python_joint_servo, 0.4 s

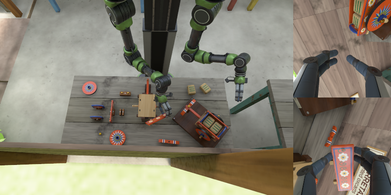R joints -39 1 114 -17 -101 4, 520 42 209, 80 26 -54, 40 45 80, 47, tips 0 -30 145, 12 34 146, -12 34 147. L joints 59 -6 130 25 -92 -69, 440 489 308, 96 -10 -27, -21 40 -89, 21, tips 0 19 145, 12 -18 146, -12 -18 146. Torso joints 728. Base. Camera 811 -57 1302, -35 -2 -94, -2 100 -2
right.servo_j([-0.685, 0.022, 1.990, -0.304, -1.769, 0.062])
right.gripper.move(0.047)
right.move_thumb(0.000, -0.030, 0.145)
right.move_index(0.012, 0.034, 0.146)
right.move_middle(-0.012, 0.034, 0.147)
left.servo_j([1.023, -0.102, 2.261, 0.431, -1.614, -1.209])
left.gripper.move(0.021)
left.move_thumb(0.000, 0.019, 0.145)
left.move_index(0.012, -0.018, 0.146)
left.move_middle(-0.012, -0.018, 0.146)
torso.move(0.728)
base.move(0.000, 0.000, 0.000)

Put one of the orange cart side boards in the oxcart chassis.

right.servo_j([-0.878, -0.057, 2.017, -0.539, -1.673, -0.293])
right.gripper.move(0.032)
right.move_thumb(0.000, -0.018, 0.142)
right.move_index(0.012, 0.023, 0.144)
right.move_middle(-0.012, 0.023, 0.144)
left.servo_j([0.879, -0.099, 2.259, 0.498, -1.700, -1.641])
left.move_thumb(0.000, 0.020, 0.145)
left.move_index(0.012, -0.019, 0.146)
left.move_middle(-0.012, -0.019, 0.146)
